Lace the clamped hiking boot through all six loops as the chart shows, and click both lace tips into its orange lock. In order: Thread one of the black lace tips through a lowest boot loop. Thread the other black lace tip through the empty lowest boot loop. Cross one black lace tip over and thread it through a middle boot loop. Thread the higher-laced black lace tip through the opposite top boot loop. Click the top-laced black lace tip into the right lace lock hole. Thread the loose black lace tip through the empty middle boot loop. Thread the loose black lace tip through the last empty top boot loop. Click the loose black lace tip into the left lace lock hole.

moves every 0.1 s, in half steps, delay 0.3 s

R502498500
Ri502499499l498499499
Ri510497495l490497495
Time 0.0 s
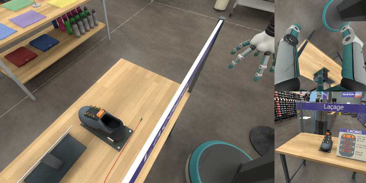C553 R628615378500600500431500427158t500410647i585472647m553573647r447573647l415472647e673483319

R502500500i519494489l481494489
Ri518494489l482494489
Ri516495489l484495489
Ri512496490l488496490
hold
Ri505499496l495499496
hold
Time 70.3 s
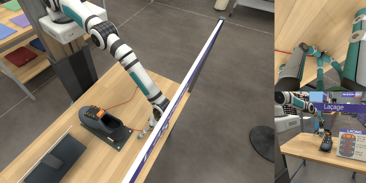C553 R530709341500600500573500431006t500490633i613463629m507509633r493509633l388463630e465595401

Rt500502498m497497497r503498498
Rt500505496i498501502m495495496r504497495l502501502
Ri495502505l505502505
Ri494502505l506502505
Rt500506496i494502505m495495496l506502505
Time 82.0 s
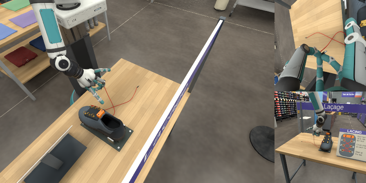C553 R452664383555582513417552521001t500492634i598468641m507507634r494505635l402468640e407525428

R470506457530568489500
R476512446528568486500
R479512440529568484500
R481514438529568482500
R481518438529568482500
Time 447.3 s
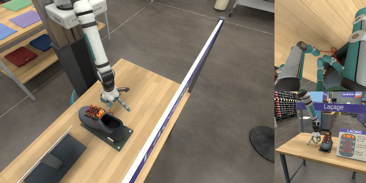C553 R463697379499600501427500432014t500485633i613463629m509512632r491512633l388463629e437548425

hold
R491500503500496500500
R483500505500488500500
R472500510500478500500
R464500513498470500500
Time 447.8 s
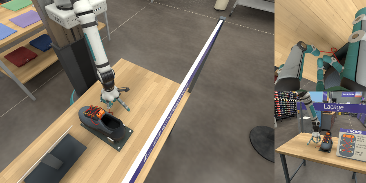C553 R463697379499600501427500432014t500485633i613463629m509512632r491512633l388463629e437548425

R460502512498466500500
R462502512500466500500
R470502511502474500500
R479500507500484500500
R490500502500492500500
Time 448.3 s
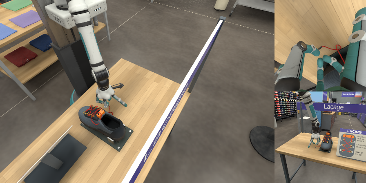C553 R455698381499600500446499416014t500485633i613463629m509512632r491512633l388463629e434546425

hold
hold
hold
R498498502
hold
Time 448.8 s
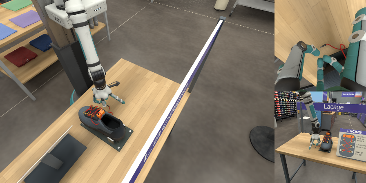C553 R451699382499600500455500411014t500485633i613463629m509512632r491512633l388463629e431545424

hold
hold
hold
hold
hold
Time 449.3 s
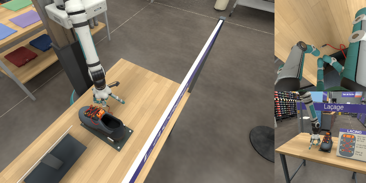C553 R451699382499600500455500411014t500485633i613463629m509512632r491512633l388463629e431545424

hold
hold
hold
hold
hold
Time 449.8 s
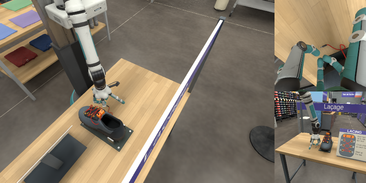C553 R451699382499600500455500411014t500485633i613463629m509512632r491512633l388463629e431545424

hold
hold
hold
hold
hold
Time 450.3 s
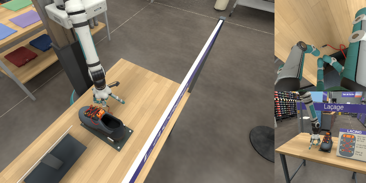C553 R451699382499600500455500411014t500485633i613463629m509512632r491512633l388463629e431545424

hold
hold
hold
hold
R502502500500502500500
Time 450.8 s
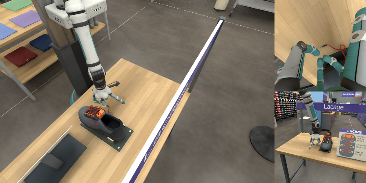C553 R451699382499600500455500411014t500485633i613463629m509512632r491512633l388463629e431545424

R507508497498504500500
R511518494498506498500
R514524490500508498500
R512526490500510500500
R511524492498508500500
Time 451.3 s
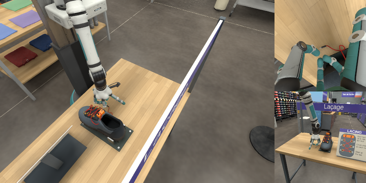C553 R452700382499600500453499412014t500485633i613463629m509512632r491512633l388463629e432546424

R507522495498506498500
R502520500
R500514500
R500510502
R498504502
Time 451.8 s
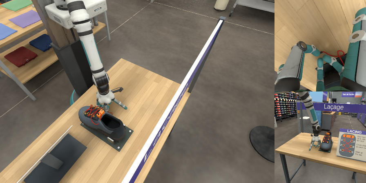C553 R455707379500600500447500415014t500485633i613463629m509512632r491512633l388463629e434553422

hold
hold
hold
hold
hold
